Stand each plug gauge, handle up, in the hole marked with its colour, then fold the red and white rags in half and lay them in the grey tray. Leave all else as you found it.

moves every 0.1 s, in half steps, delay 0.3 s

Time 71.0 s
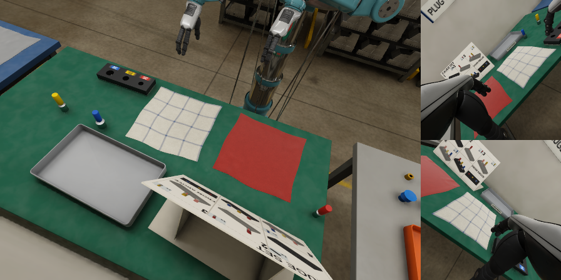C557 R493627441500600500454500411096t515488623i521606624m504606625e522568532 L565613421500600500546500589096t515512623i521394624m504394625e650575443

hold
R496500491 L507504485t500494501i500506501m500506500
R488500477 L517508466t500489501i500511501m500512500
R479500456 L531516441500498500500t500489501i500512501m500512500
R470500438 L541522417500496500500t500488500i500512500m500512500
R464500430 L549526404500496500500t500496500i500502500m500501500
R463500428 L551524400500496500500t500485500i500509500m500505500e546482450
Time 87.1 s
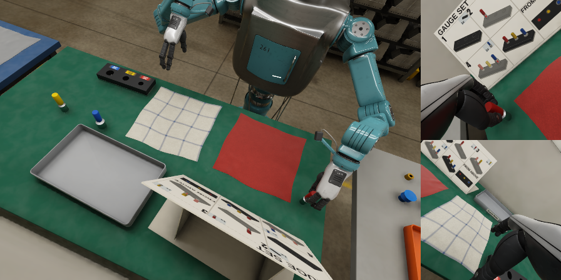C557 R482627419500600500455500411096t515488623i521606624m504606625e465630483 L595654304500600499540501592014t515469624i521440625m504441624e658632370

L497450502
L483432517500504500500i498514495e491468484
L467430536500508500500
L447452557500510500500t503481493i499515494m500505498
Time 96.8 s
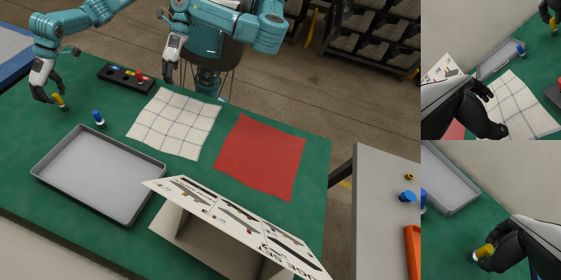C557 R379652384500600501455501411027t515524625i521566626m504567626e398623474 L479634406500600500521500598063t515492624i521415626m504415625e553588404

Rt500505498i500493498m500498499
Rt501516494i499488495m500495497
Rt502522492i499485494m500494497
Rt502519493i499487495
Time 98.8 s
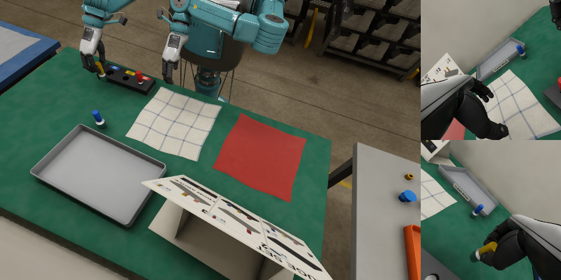C557 R414640413499600499466499406013t515532624i522560626m504559625e392631489 L479634406500600500521500598063t515492624i521415626m504415625e553588404

R531514527e493494510
hold
hold
R500500500
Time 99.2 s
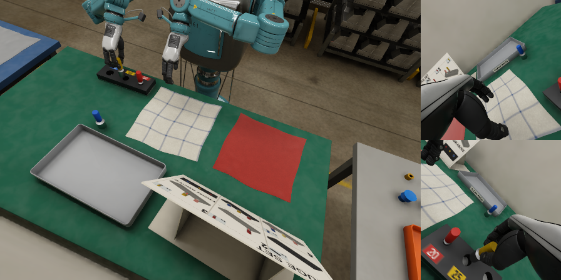C557 R427643424500600500471500404013t515532624i522560626m504559625e390631493 L479634406500600500521500598063t515492624i521415626m504415625e553588404

hold
R501504502499500498500
R503510500497500500500
R501514502497500500500
R500514500
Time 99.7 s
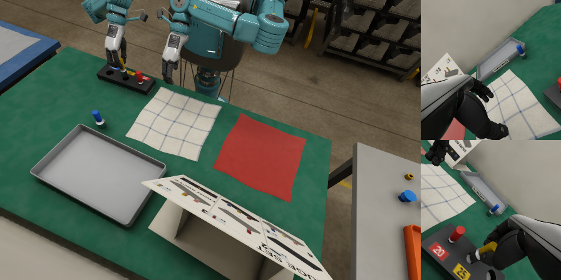C557 R428643425500600501471501404013t515532624i522560626m504559625e390631493 L479634406500600500521500598063t515492624i521415626m504415625e553588404

R500516500
R500520500
R500526500
R500530500
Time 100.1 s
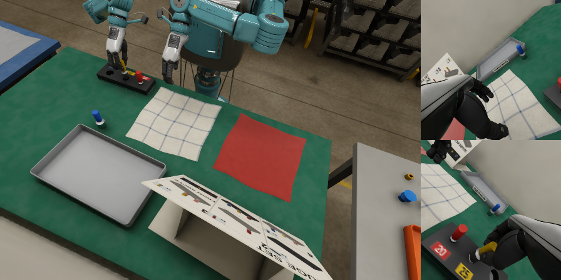C557 R428646425501600499471499404013t515532624i522560626m504559625e390632496 L479634406500600500521500598063t515492624i521415626m504415625e553588404

R500522500
R500510500
R500502500498500501500
hold
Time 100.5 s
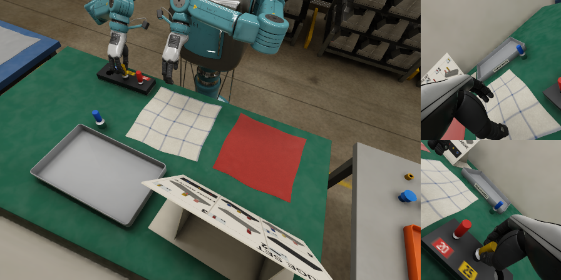C557 R428652425501600499471499404013t515532624i522560626m504559625e390635498 L479634406500600500521500598063t515492624i521415626m504415625e553588404

hold
R500500500t501508498i499494498m500498499 L512500496
R500498500t500499500i500499500m500499500 L524500493
R500496500i500501500m500501500 L529500489
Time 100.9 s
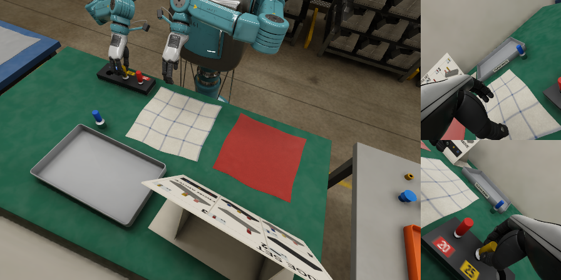C557 R428653425500600498471499404013t515531624i522560626m504559625e390635499 L479634406500600500521500598063t515492624i521415626m504415625e553588404

R500492500t500499500i500502500m500502500 L525500490
R500472500t500499500i500502500m500503500 L514500495
R501450494t500498500i500502500m500503500 L504500499
R503438473t500492500i500509500m500509500
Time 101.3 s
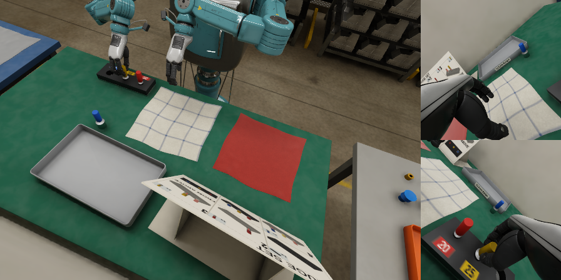C557 R428652425500600499471499404016t515529625i522561626m503559625e390635498 L483634404500600500521500598063t515492624i521415626m504415625e557588403

R507440444502498499500t500488500i500514499m500514500e511460433
R508462415t500484500i500517499m501516500e517456427
R506484398500498500500t500484500i500516500m501516500e528470429
R500498390t500490500e538482433
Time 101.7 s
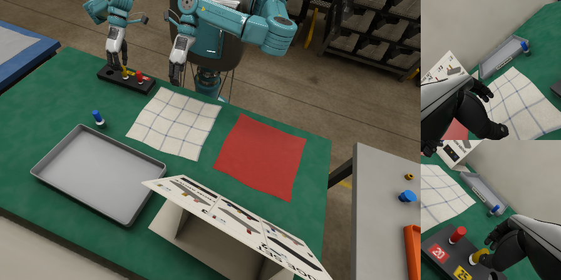C557 R428643423500600498471498404023t515526625i522565626m503564625e391632493 L485634404500600500521500598063t515492624i521415626m504415625e559589403

R493500387498498501500m500506500
R484502388
R475504390498498501500
R466510394498498501500
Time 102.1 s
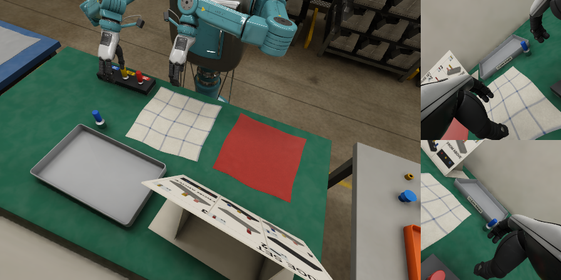C557 R429638402501600500472500404061t515509625i522585626m504584625e396625477 L485634403500600500521500598063t515492624i521415626m504415625e559589403

R460514403498498501500
R463520424498498501500
R470520448
R483514473
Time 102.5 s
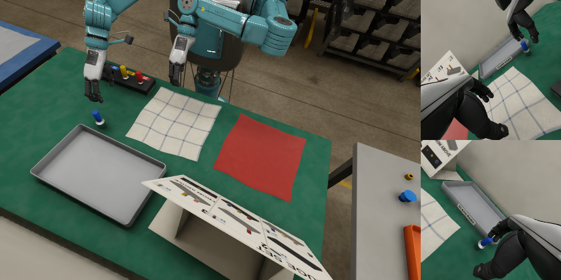C557 R424639379501600501474501404064t515507625i522586626m504586625e406619465 L485634403500600500521500598063t515492624i521415626m504415625e559589403

hold
hold
R498502501
hold
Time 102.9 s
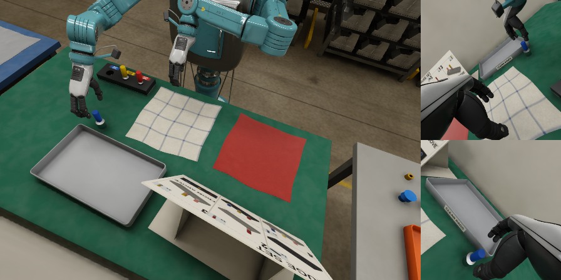C557 R418642367501600501475501403064t515507625i522586626m504586625e412616459 L485634403500600500521500598063t515492624i521415626m504415625e559589403

hold
R500514500t500506500i499496500m500494500
R498528501t500511500i499490500m500489500
R497542502t500512500i500490500m500488500
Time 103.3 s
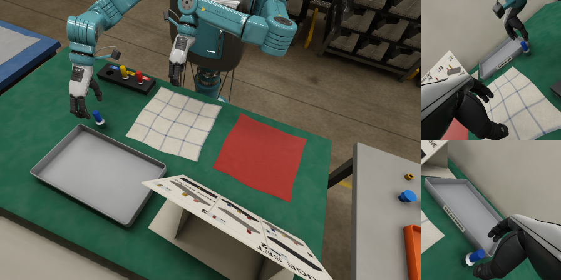C557 R418642367500600500475500403064t515507625i522586626m504586625e412616459 L485634404500600500521500598063t515492624i521415626m504415625e559589403

R497548500t500511500i500489500m500488500
R498544501t500510500i500487500m500488500
R500532500t500510500i500486500m500488500
R500518500t500511500
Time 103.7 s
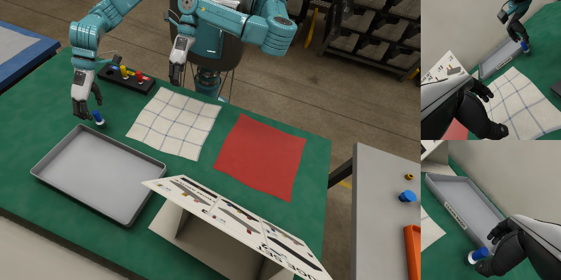C557 R418646367500600500474500403049t515515625i521579626m504578625e412619460 L485634404500600500521500598063t515492624i521415626m504415625e559589403

Rt500510500i500492500m500494500
R500500500t500505500i500497500
Rt500505498i500494498m500498499
Rt502515494i499488495m500495497
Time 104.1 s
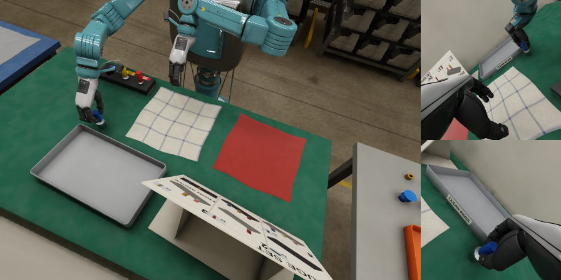C557 R418654367500600500474500403019t515529625i521563626m504562626e412623461 L485634404500600500521500598063t515492624i521415626m504415625e559589403

Rt502518493i499486495m500495497
R500496500t502516495i499489496m500496498
R500476500t502518494i499487495m500496498
R500454503t502520493i499485494m501495498
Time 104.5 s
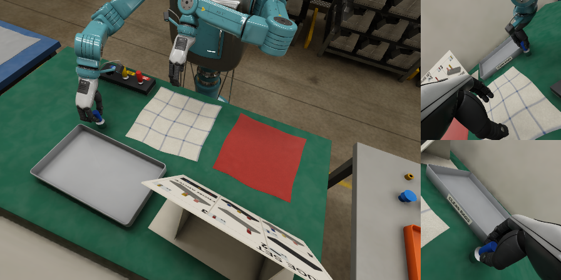C557 R418655367500600500474500403014t515531624i521560626m504559625e412623461 L485634403500600500521500598063t515492624i521415626m504415625e559589403

R499432516500502500500
R496426535501504502500i499486495
R490448566500506500500
R489480591500508500500
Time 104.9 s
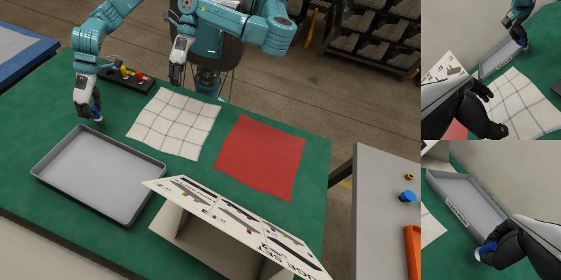C557 R418649368500600500474500403013t515532624i521560626m504559625e412621461 L485634403500600500521500598063t515492624i521415626m504415625e559589403

R487498605502508499500
R487500605502508499500
R487500605502508499500
R488500604502508499500
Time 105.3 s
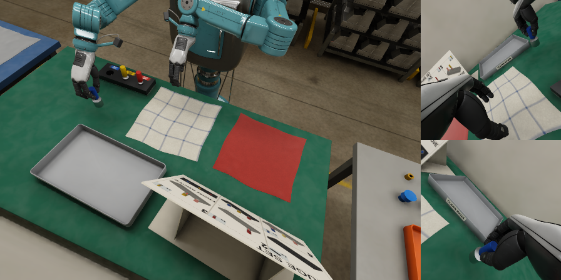C557 R416640383500600499470499405013t515532624i521560626m505559625e403621468 L485634403500600500521500598063t515492624i521415626m504415625e559589403

R488500604503508500500t503519494m500495498e456504576
R487502605503510500500
R487508605502510499500
R489512599502508499500
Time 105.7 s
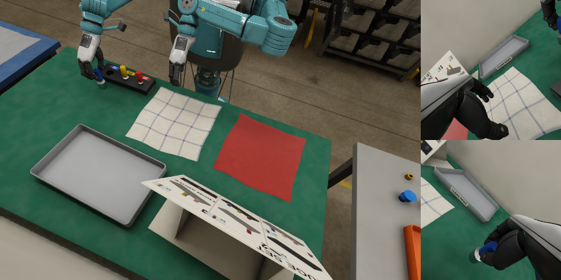C557 R413640405500600499464499407013t515532624i521560626m505559625e393626483 L485634403500600500521500598063t515492624i521415626m504415625e559589403

R491516577t502518494i499486495
R494516553502504499500
R497510527
hold
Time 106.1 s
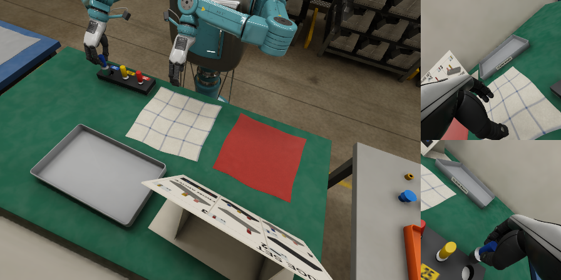C557 R411641426499600499459499409013t515532624i521560626m504559625e385626502 L485634404500600500521500598063t515492624i521415626m504415625e559589403

R500500500
Rt502517494i499487495m500496498
hold
R501506502
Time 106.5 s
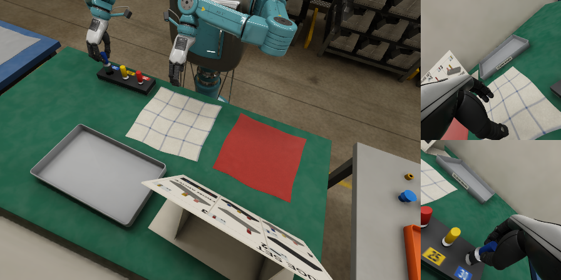C557 R410643431500600499458499409013t515532624i521560626m504559625e383625509 L485634403500600500521500598063t515492624i521415626m504415625e559589403

R501512502499500498500
R500516500t503519494i500486495
R500514500
R500518500
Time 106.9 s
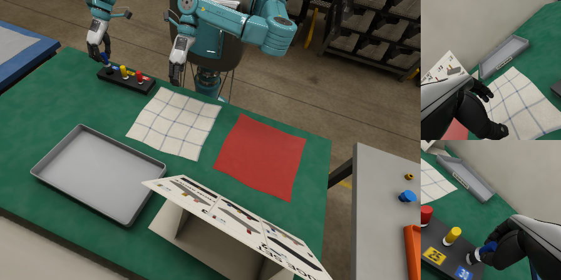C557 R410644431500600499458499409013t515532624i520561626m504559625e383625509 L485634403500600500521500598063t515492624i521415626m504415625e559589403

R500524500
R500528500
R501526502
R500516500
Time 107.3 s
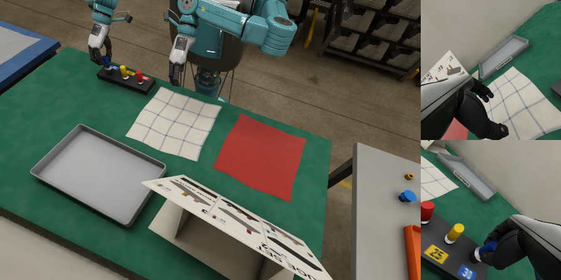C557 R410648431501600499457499409013t515532624i522560626m504559625e383627511 L485634403500600500521500598063t515492624i521415626m504415625e559589403

hold
hold
Rt502518494
Rt502513496i499489497m500497499 L503500498i500499500m500499500
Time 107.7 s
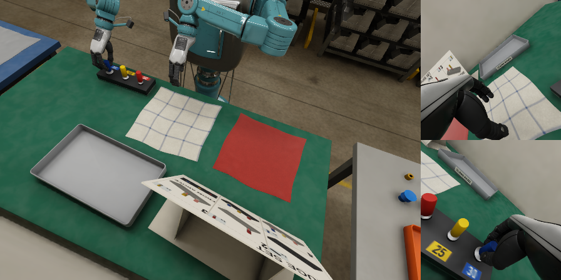C557 R410653431501600499458499409013t515532624i522560626m504559625e384628513 L485634404500600500521500598063t515492624i521415626m504415625e559589403

R500500500t501505499i500496499m500499500 L516502491500504500500
R500498500t500499500i500501500m500501500 L532506482500508500500
R500496500t500499500i500501500m500501500 L554510469500514500500
R500490500t500499500i500502500m500502500 L570512460500518500500e601510504
R500470500t500498500i500502500m500503500 L576512458500520500500
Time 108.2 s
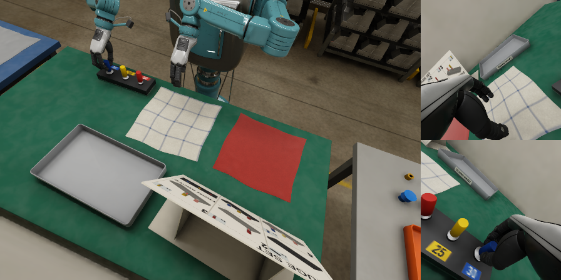C557 R410653431501600499457499409014t515531624i522561626m504560625e384628513 L487634402500600500523500597064t515492624i521414626m504414625e561589403

R504450499t500495500i500506500m500506500 L573510460500520500500
R527440490t500489499i499511499m500511500 L558510468500516500500
R555440480t500486499i499515499m500515500e514492416 L540506477500510500500
R581460469t500483500i499517499m500517500e520482400 L521504488500506500500
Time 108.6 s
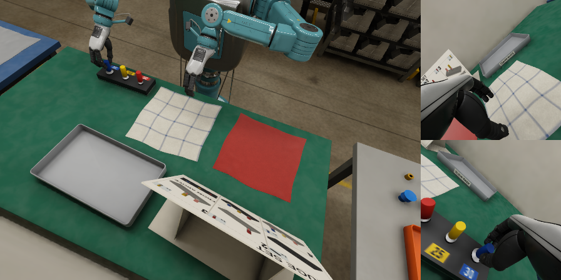C557 R410648431500600499457499410020t515529625i522564626m504563625e384627512 L502637394500600500536500593064t515492624i521414626m504414625e580591404

R599484463i500513500m500514500e526470398
R607498460501500502500e533462398
R607500460e540454400
R605500462e546448406
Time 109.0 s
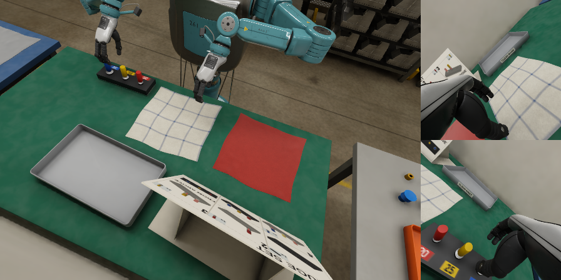C557 R423638426500600499457499409054t515512624i521582625m504581625e386625497 L509638390500600500542500591064t515492624i521414626m504414625e593594407

R602498464502498499500e553446416
R582498471e547452435
R559500480e537462456
R529502489e519480479
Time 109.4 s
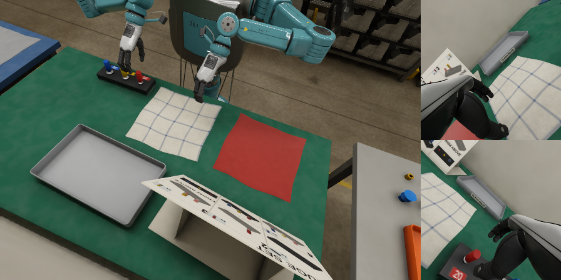C557 R443638419499600500457499410064t515508624i521586625m504586625e394615476 L509638390500600500542500591064t515492624i521414626m504414625e593594407

R509498496500500500500
hold
hold
B500501500
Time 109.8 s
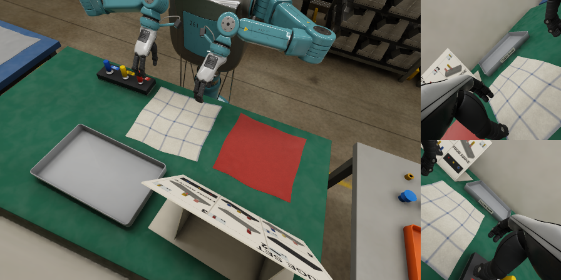C557 R456638414499600501458500409064t515508624i521586625m504586625e402607465 L509638390500600500542500591064t515492624i521414626m504414625e593594407

B501506500
B503514500
B505523500
B507533500
L502500499 B509541500
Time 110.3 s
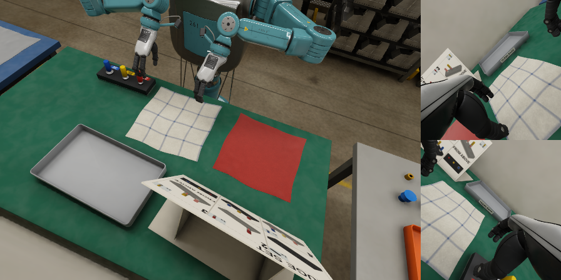C557 R457638414499600501458500409064t515508624i521586625m504586625e403607465 L509638390500600500542500591064t515492624i521414626m504414625e594594406

B510549500
B512555500
B513559500
B513563500
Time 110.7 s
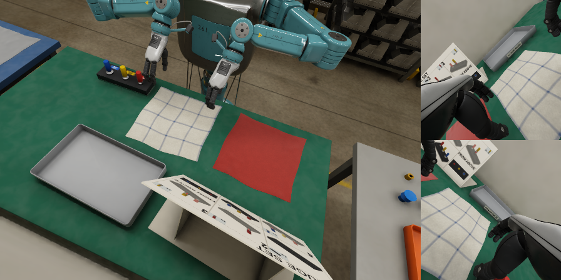C557 R469638407499600501458500409064t515508624i521586625m504586625e414607457 L521638382500600500542500591064t515492624i521414626m504414625e605594399

B513565500
B514565500
B514564500
B513562500
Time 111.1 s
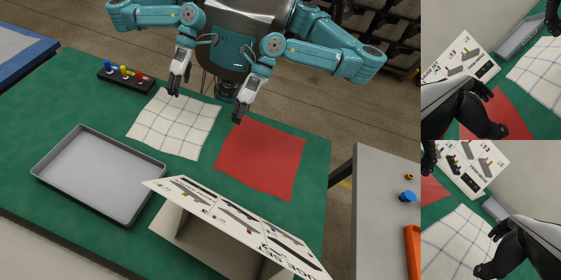C557 R491638392499600501458500409064t515508624i521586625m504586625e437607443 L543638368500600500542500591064t515492624i521414626m504414625e628594384

B512559500
B511554500
B510547500
B509539500
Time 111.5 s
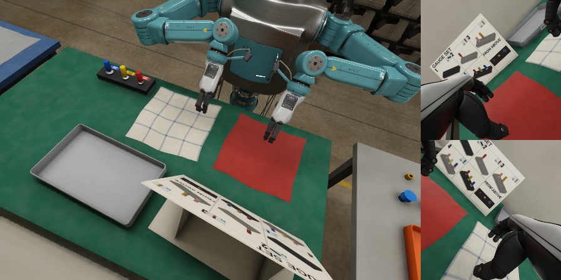C557 R516638376499600501458500409064t515508624i521586625m504586625e461607427 L568638352500600500542500591064t515492624i521414626m504414625e652594369

B507531500
B505522500
B503512500
hold
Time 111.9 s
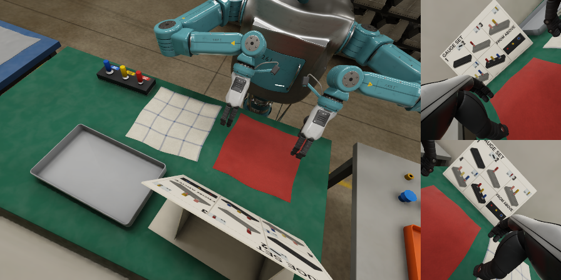C557 R535638364499600501458500409064t515508624i521586625m504586625e480607415 L587638340500600500542500591064t515492624i521414626m504414625e671594357

hold
hold
hold
hold
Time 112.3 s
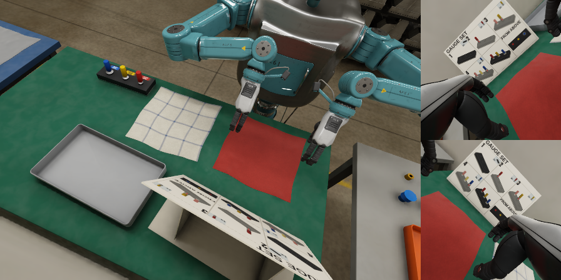C557 R540638361499600501458500409064t515508624i521586625m504586625e485607412 L592638336500600500542500591064t515492624i521414626m504414625e676594353

hold
R499518498e495496503 L500518500
R499538498e493498507 L500540500
R498562497500498500500e491516511 L499564498500498500500
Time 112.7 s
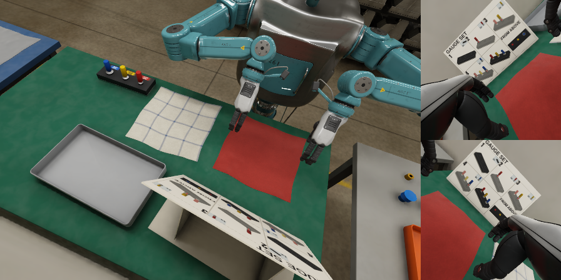C557 R540638361499600501458500409064t515508624i521586625m504586625e485607412 L592638337500600500542500591064t515492624i521414626m504414625e676594353

R497578495e492534513 L499578498
R495584496e494542512 L499584498
R496578498497500500500 L499580498
R500566500 L500568500
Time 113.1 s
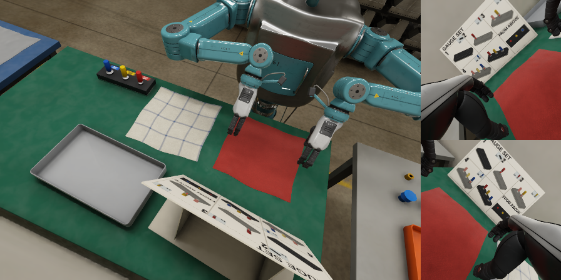C557 R539645361499600501458500409064t515508624i521586625m504586625e484608413 L592646336500600500542500591064t515492624i521414626m504414625e676598353

R501554502 L500554500
R500538500 L500536500
R500524500 L498524501
hold
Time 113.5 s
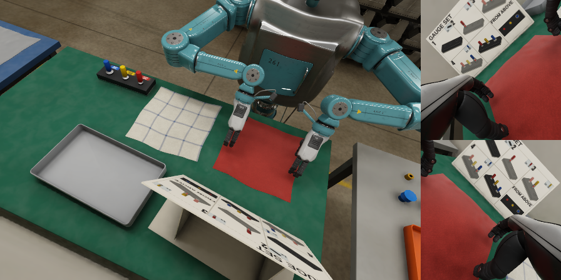C557 R539660360499600500459500409064t515508624i521586625m504586625e483617416 L592661336500600500541500591064t515492624i521414626m504414625e675607353

L501510502
hold
hold
R500504500m501501501 L500506500m501499501
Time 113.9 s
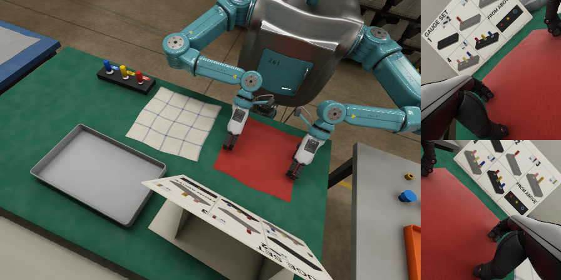C557 R539667360499600499459499409064t515508624i521586625m504586625e484619416 L591667336500600499541501591064t515492624i521414626m504414625e675609353

L500504500i501499499
R500502500 L500502500t500501500
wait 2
R502502499t500505500i500495500m500495500 L498502501t500495500i500507501m500505500
R503502498 L497502502
Rt500505500i500495500m500495500 Lt500495500m500505500
R503502500t500505500i500495500m500495500 Lt500495500i500505500m500505500
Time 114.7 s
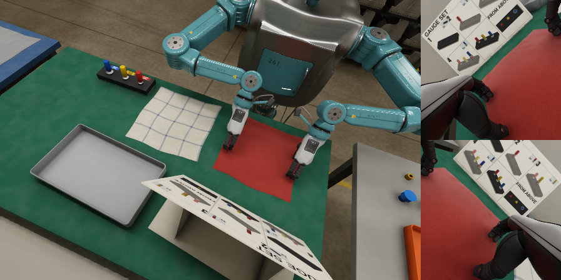C557 R539667360499600499458499409064t515507624i521586625m504586625e484619416 L592667336500600499541501591064t515493624i522413625m504414625e675609353

Ri500495500m500495500 L500502503i500505500m500505500
Rt501505500i500495500m500495500 Lt500496500i500505500m500505500
Ri500495500m500495500 Lt500496500i500506500m500505500
Rt500505500i500495500m500495500 Lt500496500i500506500m500505500
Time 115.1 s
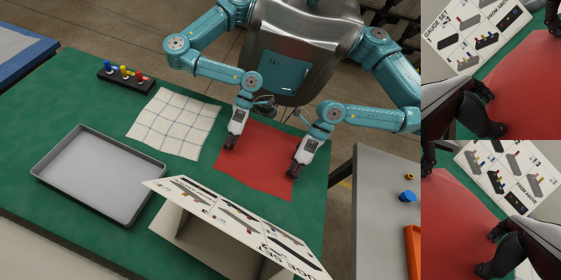C557 R539667360499600499459499409056t515511624i521580625m504582625e484619416 L591667336500600499541501591055t515488624i521420626m504418625e675609353

Ri500495500m500495500 Lt500496500i500506500m500505500
Rt500505500i500495500m500494500 Lt500496500i500507500m500505500
Rt500505500i500495500m500494500 Lt500496500i500507500m500506500
Rt500505500i500495500m500494500 Lt500496500i500508499m500506500
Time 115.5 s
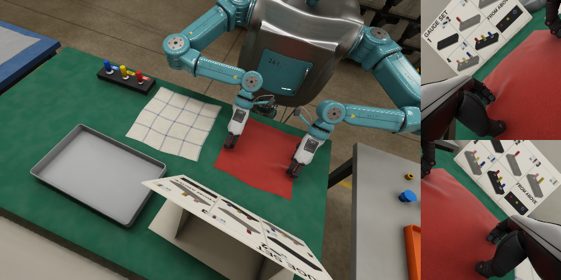C557 R539667360499600499459499409047t515514624i521574625m504579626e484619416 L591666336500600499541501591045t515484624i521426626m504422626e675609353

Rt500505500i500495500m500494499 Lt500496500i500504499m500506500
Rt500505500i500495500m500493499 Lt500496500m500506500
Rt500506500i500495500 Lt500495500m500506500
Rt500506500i500495500m500495500 Lt500495500m500506500
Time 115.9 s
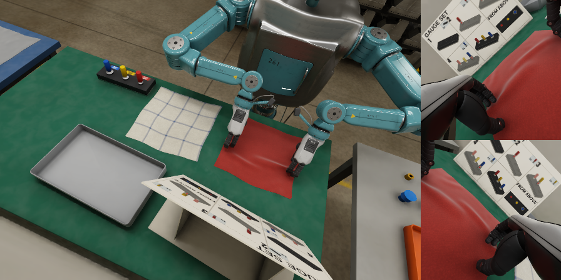C557 R539666360499600499459499409040t515517625i521568625m504575626e484619416 L591666336500600499541501591037t515480624i522430626m504428626e675609353

Rt500507500i500494500m500495500 Lt500495500m500507499
Rt501503499i500494500m500495500 Lt500495500m500504499
Ri500494500m500495500 Lt500495500m500500499
Ri500494500m500495500 Lt500494500
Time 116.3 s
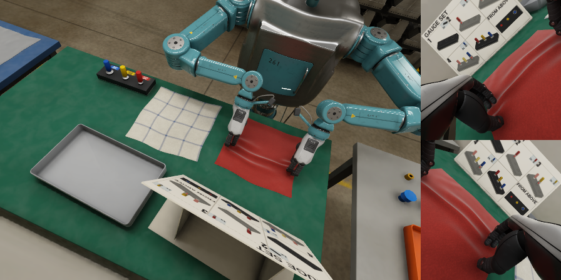C557 R539666360500600500459499409031t515520625i521562626m504569625e484619416 L591666336500600499541501591028t515476625i522433625m504433626e675609353

Ri500493500m500494500 Lt500494500
Ri500493498m500494499 Lt500498499
Ri500493498m500493499 Lt500493498i499504499m500502500
Rt500504500i500497499m500498499 Lt501489497i499506499m500504499
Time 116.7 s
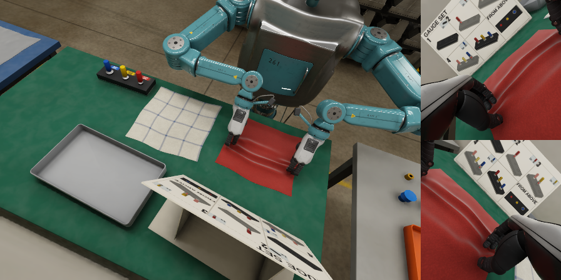C557 R539666360499600499459499409022t515522624i521555626m504564626e484619416 L591666337500600500542500591023t515472625i522433625m504435625e675609353

Rt500509499i500498499m500498499 Lt501487496i499508498
Rt501513498i499495498m500496499
Rt501512498 Lt500496499m500502500
Rt500508498i500498499m500495499
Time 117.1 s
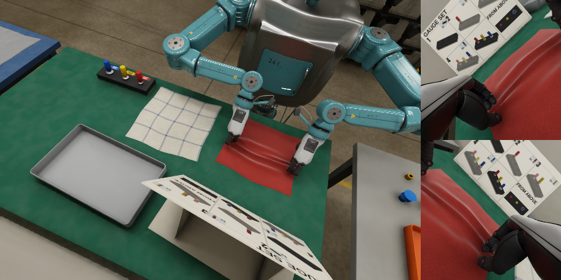C557 R539667360499600499459499409014t515523624i521546624m504559625e484619416 L591667336500600500541500591016t515466624i521436625m504437625e674609353

Rt500508498
Lt500498500m501502500
Rm500497500 Li500502500
Lt500498499m500503499
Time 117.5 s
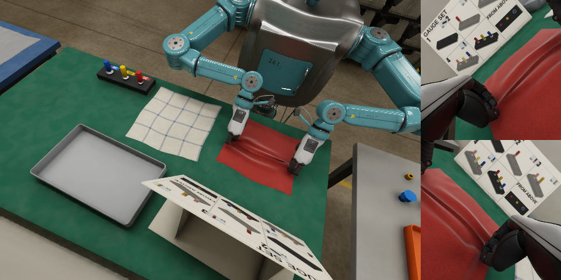C557 R539667360499600500459499409002t516532623i521543623m504556625e484619416 L591667336500600499541500591005t516459622i520441624m504439625e674609353

R500498500t501507499m501497499 L500498500t500497499i500502500
R500488500 L500488500
R500474500m500497499 L500474500e499480498
R499460498t501507498 L500460500i500502500m500501500
R500454500 L500454500
R500458500t501507498m500499500e498472494 L500458500t500498500m500501500
